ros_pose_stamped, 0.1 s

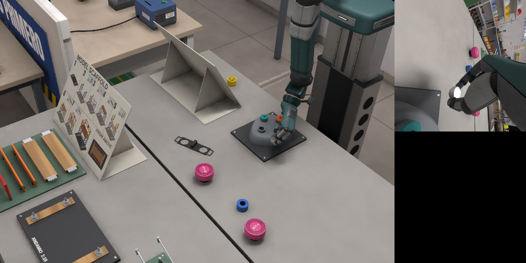R 452 155 90, 38 -26 -89, 59 81 2, 12, tips 15 28 124, 15 65 126, 6 45 63. Base. Camera 1430 1074 1269, -43 -62 -66, -82 57 0
pose: {position: {x: 0.4522, y: 0.1549, z: 0.0904}, orientation: {x: 0.303, y: 0.923, z: -0.065, w: 0.229}}
gripper: {position: 0.0122}
thumb: {thumb_x: 0.0151, thumb_y: 0.0277, thumb_z: 0.1241}
index: {index_x: 0.0151, index_y: 0.0649, index_z: 0.1256}
middle: {middle_x: 0.0064, middle_y: 0.0447, middle_z: 0.0628}
base: {forward: 0.0000, left: 0.0000, turn_left: 0.000}

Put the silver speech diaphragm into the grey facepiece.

pose: {position: {x: 0.4422, y: 0.1064, z: 0.1054}, orientation: {x: 0.337, y: 0.908, z: -0.081, w: 0.233}}
gripper: {position: 0.0000}
thumb: {thumb_x: 0.0163, thumb_y: 0.0371, thumb_z: 0.1219}
index: {index_x: 0.0164, index_y: 0.0555, index_z: 0.1233}
middle: {middle_x: 0.0064, middle_y: 0.0448, middle_z: 0.0627}
base: {forward: 0.0000, left: 0.0000, turn_left: 0.001}
